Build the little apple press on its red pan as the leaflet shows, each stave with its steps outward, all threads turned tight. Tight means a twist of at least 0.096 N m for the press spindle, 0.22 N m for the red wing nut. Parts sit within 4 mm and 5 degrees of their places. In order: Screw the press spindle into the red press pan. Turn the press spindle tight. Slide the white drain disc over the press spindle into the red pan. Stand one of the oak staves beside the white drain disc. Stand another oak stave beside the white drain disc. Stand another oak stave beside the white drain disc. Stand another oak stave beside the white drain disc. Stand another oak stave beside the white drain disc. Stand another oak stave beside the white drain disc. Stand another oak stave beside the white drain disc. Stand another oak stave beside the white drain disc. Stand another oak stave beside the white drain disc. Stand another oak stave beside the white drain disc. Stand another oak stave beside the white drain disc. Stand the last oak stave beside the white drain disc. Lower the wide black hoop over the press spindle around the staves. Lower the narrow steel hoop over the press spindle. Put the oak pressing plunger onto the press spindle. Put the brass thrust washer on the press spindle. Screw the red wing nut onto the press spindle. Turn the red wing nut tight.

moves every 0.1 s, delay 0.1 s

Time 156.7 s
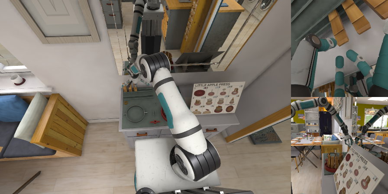C556 R469711436498593536492464593028t500478647i613463629m513518646r488518646l387463629e503585343

R499499501501500501500
hold
hold
hold
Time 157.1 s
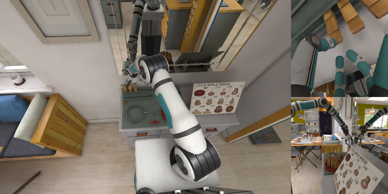C556 R469711437497593537493463593028t500478647i613463629m513518646r488518646l387463629e503585344

R501507499t500501500
R501514498500501500500t500504500m498497500r502497500
R501516498t500505500m497496500r502496500
R501513499t500505500r502496500
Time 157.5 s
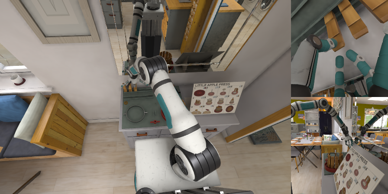C556 R469716437497593537493463593022t500482647i613463629m512516647r489516647l387463629e502589345

R501508499t500505500m497496500r503496500
R502503499t500505500m497496500r503496500
Rt500505500m497496500r503496500
R501499499m497496500r503496500
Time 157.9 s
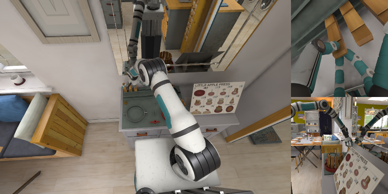C556 R469719437497593537493463593013t500487647i613463629m509512647r491512647l387463629e502591345

Rt500506497i499500501m497495497r503496497
Rt500516489i497501503m492487490r509487490l504501503
R501496499t500525480i494502505m487480483r513480483l506502505
R501483499t500527479i492503507m486479482r514479482l506502505
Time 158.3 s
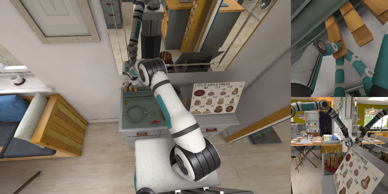C556 R469719437498593537493463593008t500489646i610464632m507511646r493511646l391464632e502591345

R501470496501501500500r513479483l506502505
R501465484500503501500t500525481i494502505m487479483l506502505
R501468470498505501500i494502505m488481485r511480485l506502504
R501475455497508502500i494502504l506502504
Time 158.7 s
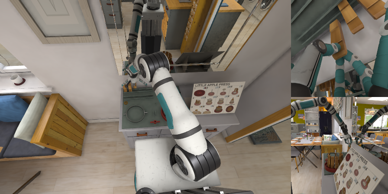C556 R468705430498593537498463593006t500490645i603467638m506510645r494510645l398467638e503577340

R501483443496511503500i497501502l506502504
R503488439496512503500m489480485l507502504
R508491442495513502500l507502504
R516492448495514502500l506502503
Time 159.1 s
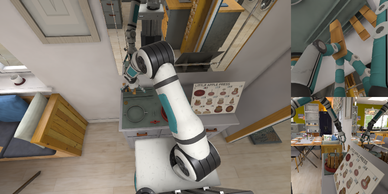C556 R470700406500595532516469594006t500490645i597469642m506510645r494510645l406469642e503561329

R525491455495514502500l505502503
R535491462495514502500
R543490468495515502500
R552490475495517502500
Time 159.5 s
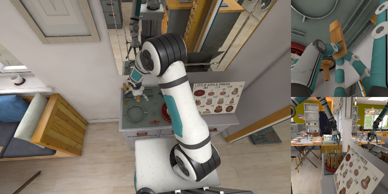C556 R484696389503597525537476590006t500490645i597469642m506510645r494510645l410471645e509551322

R558490481495518501500
R562490484495518501500
R563490485496518501500
R563490485496518500500m490480485r510480485
